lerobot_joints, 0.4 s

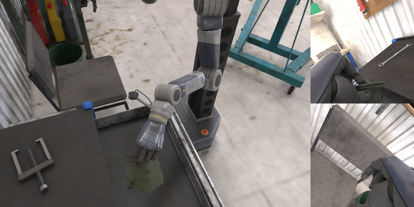R joints 73 37 -56 107 38 -86 -3, 473 -350 940, 1 0 -100, 100 4 1, 35, tips 15 12 125, 15 81 125, 7 44 74, -10 40 66, -21 39 60. L joints 78 22 -43 97 -8 -45 37, 483 583 953, 47 32 -82, -42 -74 -53, 0, tips 14 -33 125, 17 -50 125, 6 -45 63, -10 -43 56, -22 -42 51. Torso joints 593. Camera 544 932 1664, -21 -60 -77, -94 33 0
{"right_j1.pos": 72.8, "right_j2.pos": 36.8, "right_j3.pos": -55.8, "right_j4.pos": 106.9, "right_j5.pos": 38.3, "right_j6.pos": -85.8, "right_j7.pos": -2.7, "right_grip.pos": 37, "right_thumb_x.pos": 15.4, "right_thumb_y.pos": 12.1, "right_thumb_z.pos": 124.6, "right_index_x.pos": 15.3, "right_index_y.pos": 81.4, "right_index_z.pos": 125.3, "right_middle_x.pos": 6.6, "right_middle_y.pos": 43.7, "right_middle_z.pos": 73.7, "right_ring_x.pos": -9.8, "right_ring_y.pos": 40.4, "right_ring_z.pos": 66.4, "right_little_x.pos": -21.4, "right_little_y.pos": 39.3, "right_little_z.pos": 59.8, "left_j1.pos": 77.6, "left_j2.pos": 21.9, "left_j3.pos": -43.1, "left_j4.pos": 96.6, "left_j5.pos": -7.8, "left_j6.pos": -45.1, "left_j7.pos": 36.5, "left_grip.pos": 0, "left_thumb_x.pos": 14.1, "left_thumb_y.pos": -32.8, "left_thumb_z.pos": 124.6, "left_index_x.pos": 16.9, "left_index_y.pos": -49.5, "left_index_z.pos": 125.1, "left_middle_x.pos": 6.3, "left_middle_y.pos": -44.8, "left_middle_z.pos": 62.8, "left_ring_x.pos": -10.2, "left_ring_y.pos": -42.9, "left_ring_z.pos": 56.0, "left_little_x.pos": -21.9, "left_little_y.pos": -41.6, "left_little_z.pos": 51.1, "t1.pos": 593.1}

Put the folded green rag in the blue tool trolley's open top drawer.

{"right_j1.pos": 72.9, "right_j2.pos": 36.7, "right_j3.pos": -55.9, "right_j4.pos": 106.8, "right_j5.pos": 38.3, "right_j6.pos": -85.8, "right_j7.pos": -2.7, "right_grip.pos": 37, "right_thumb_x.pos": 15.4, "right_thumb_y.pos": 12.5, "right_thumb_z.pos": 124.5, "right_index_x.pos": 15.3, "right_index_y.pos": 81.6, "right_index_z.pos": 125.3, "right_middle_x.pos": 6.5, "right_middle_y.pos": 43.8, "right_middle_z.pos": 73.8, "right_ring_x.pos": -9.8, "right_ring_y.pos": 40.6, "right_ring_z.pos": 66.3, "right_little_x.pos": -21.4, "right_little_y.pos": 39.3, "right_little_z.pos": 60.0, "left_j1.pos": 76.2, "left_j2.pos": 20.5, "left_j3.pos": -39.3, "left_j4.pos": 82.3, "left_j5.pos": -21.4, "left_j6.pos": -33.2, "left_j7.pos": 49.7, "left_grip.pos": 0, "left_thumb_x.pos": 16.6, "left_thumb_y.pos": -52.6, "left_thumb_z.pos": 117.7, "left_index_x.pos": 20.9, "left_index_y.pos": -29.6, "left_index_z.pos": 116.1, "left_middle_x.pos": 6.3, "left_middle_y.pos": -44.6, "left_middle_z.pos": 63.0, "left_ring_x.pos": -10.6, "left_ring_y.pos": -42.4, "left_ring_z.pos": 56.4, "left_little_x.pos": -21.2, "left_little_y.pos": -40.8, "left_little_z.pos": 51.8, "t1.pos": 593.6}
